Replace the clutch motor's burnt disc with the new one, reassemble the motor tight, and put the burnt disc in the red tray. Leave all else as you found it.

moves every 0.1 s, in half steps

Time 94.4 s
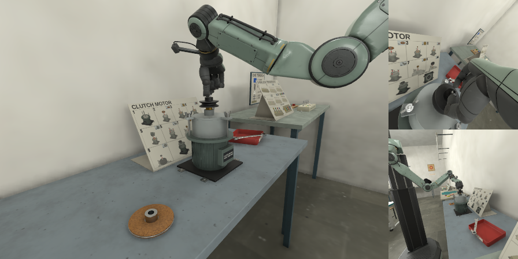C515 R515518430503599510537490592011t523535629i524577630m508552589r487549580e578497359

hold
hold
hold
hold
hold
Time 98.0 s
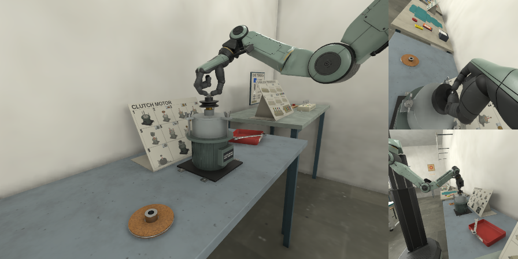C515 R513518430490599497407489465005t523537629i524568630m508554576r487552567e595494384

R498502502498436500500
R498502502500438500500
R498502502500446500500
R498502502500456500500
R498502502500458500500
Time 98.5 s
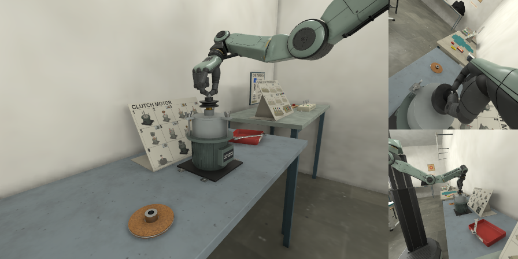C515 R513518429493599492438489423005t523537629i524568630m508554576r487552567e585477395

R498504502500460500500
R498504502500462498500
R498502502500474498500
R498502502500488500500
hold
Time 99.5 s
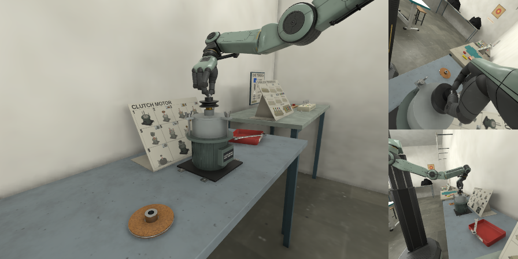C515 R513518430495599491452490413006t523537629i524569630m508554576r487552567e580467398

R502504502500540500500t500498500i500501500
R502500502498540500500t500498500i500501500
R502500502498542500500t500495500i499504500
R502500502500550502500t500497500i499508500m500499506r500498505
R502502500500558502500t499500500m500499507r500497508
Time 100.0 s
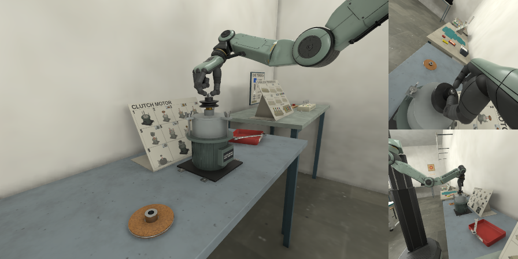C515 R513518430491599494420490441013t523533629i524576630m508553579r487550570e589484391

R502500500500562500500t499502500m500500507r500498509
R502500500500568500500i500500501m500500507r500499507
R502500500500574502500t500501500i500499500m500500506
R502502498500578500500r500500502
R502500498502580500500m500500502r500500501
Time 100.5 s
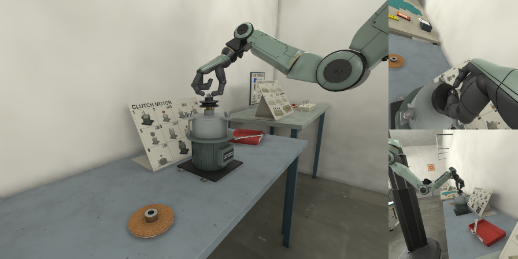C515 R513518431490599500401490507011t522535629i523577630m508553588r487548579e598501377

R502500500502578500500r500500501
R502500500502576500500
R502500498502576500500
R502500498500576498500
R502502498500574498500
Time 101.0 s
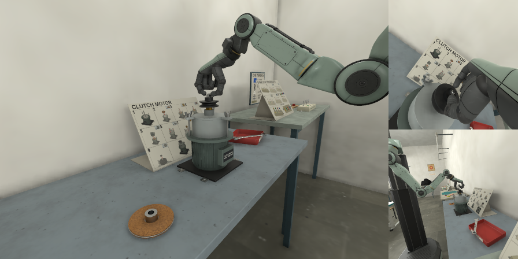C515 R514518431492599506431490572011t522535629i523577630m508552589r487548579e599509362

R500500498502574498500
R500500498502576498500
R500500498502580498500
R501500496501582496500
R501500496501582496500
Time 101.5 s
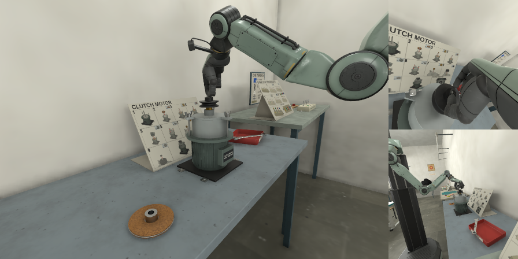C515 R515518431498599510500490599011t522535629i523577630m508552589r487548579e589505357

R499500496500586498500
R499500496500572498500
R500498498501536496500
hold
R502498500
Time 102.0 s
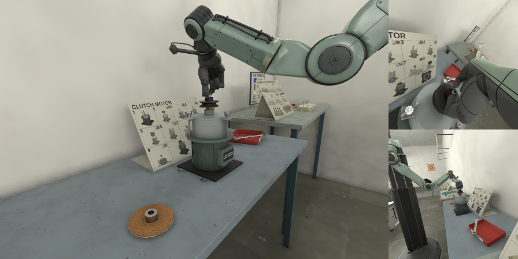C515 R515518430504599510539489591011t522535629i523577630m508552589r487548579e577496359

hold
Rt500503500i500497500
Rt500505500i501495500
hold
Rt500498500i501495500
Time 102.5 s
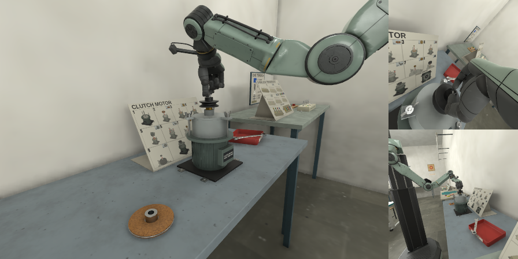C515 R515518430504599510539489592006t522538629i524573630m508552589r487548579e577496359

Ri500495500
Ri500495500
Rt500500499i499500500
Rt500504499i500498499m500500499r500500499
Rt501507497i501496497m500500496r500500496
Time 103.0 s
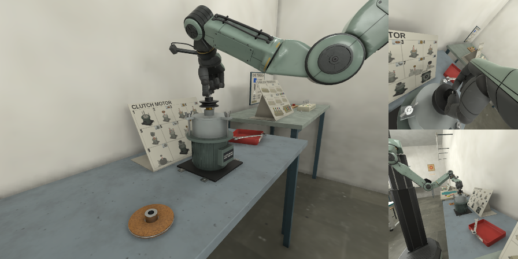C515 R515518430504599510539489592005t522537628i524569630m508553589r487548579e577496359

Rt501508497i502493496
R500500500500484500500i501494497m500500496r500500496
R500500502498448500500t501508497i501492497m500500496r500500497
R499500504498422500500m500500496r500500497
R499502504500416500500m500500496r500501497
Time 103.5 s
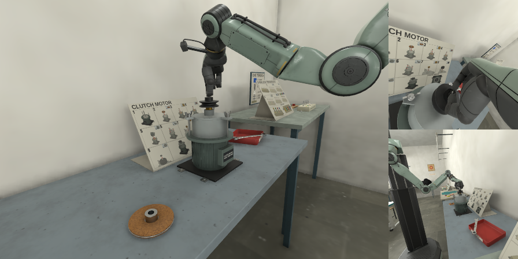C515 R515518431500600510497490599004t522537629i524568630m508553581r487549573e585502358

R500502502502416502500t501509496m500500496r500501497
R500502502502418502500
R499502504500422500500m500501497r500501497
R499502504500424500500
R498502502500424502500
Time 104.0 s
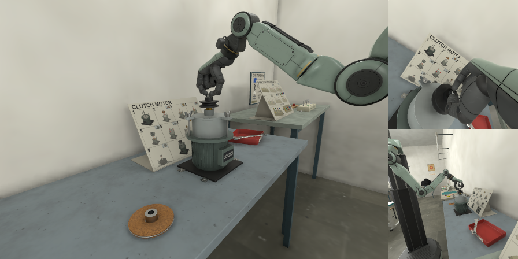C515 R514518431493599508430490570005t522537629i524568630m508554577r487550568e598508361

R498502502500424502500m500501499r500502499
R498502504498424502500
R498502502498424502500
R498502502500422500500
R498502502500420500500
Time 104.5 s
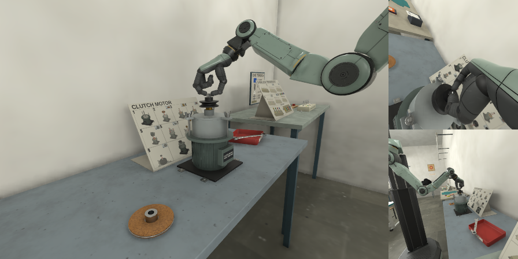C515 R513518430490599502401490505005t522537629i524568630m508555576r487552568e599503373

R498502502498420500500
R498502502498420500500
R498502502498426502500
R498502502498434500500
R498502502500438500500
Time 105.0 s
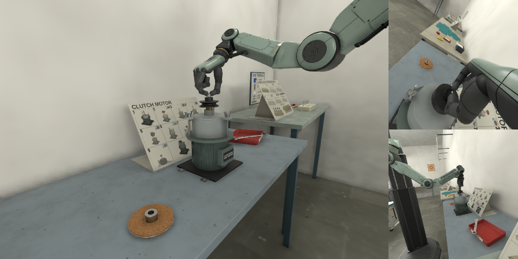C515 R513518430491599494421490440005t523537629i524568630m508555576r487552568e591488389

R498502502500446500500
R498502502498454500500
R498502502500458498500
R498502502500458498500
R498502502500460500500
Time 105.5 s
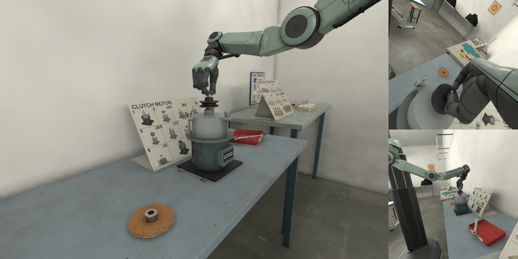C515 R513517429495599491454490412005t523537629i524568630m508555576r487552568e581470397

R498502502500474500500
hold
hold
Rt499508497i501494498
R499502504500502500500t500503499i501497499
R499502504500518500500t500499500i500501500
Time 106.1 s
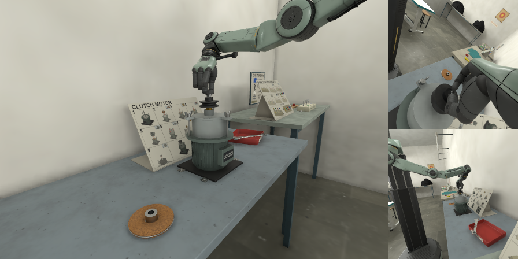C515 R513517429495599491460490409005t523538629i525569631m508555576r487552568e578464399

R499502504500534500500
R502504502500540500500t500498500
R502502500498540500500t500498500i499501500
R502500500498542500500t500497500i499502500
R502502502500550500500t500496500i499507500m500499503r500499502
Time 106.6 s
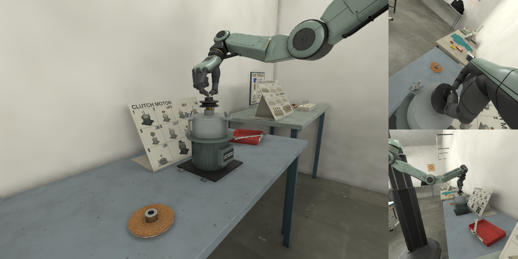C515 R513517430493599492433490426008t523536629i524570630m508555576r487552568e587480393

R502502502500558500500t500498500i499507500m500498508r500497507
R502500500500562502500t499501500m500498509r500497508
R502500500500568502500m500499508r500498508
R502500500500576500500m499500505
R502500500500578500500t500501500m499500503r500500503
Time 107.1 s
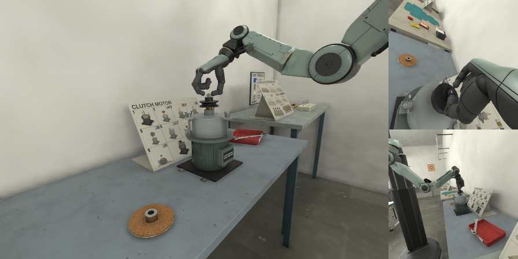C515 R513518431490599498402490484011t522535629i523578630m508552587r487548578e597498380

R502500500500578500500m500500502
R504500501502578500500r500500501
R504502499502578500500
R502502498502576500500
R500500498502574498500
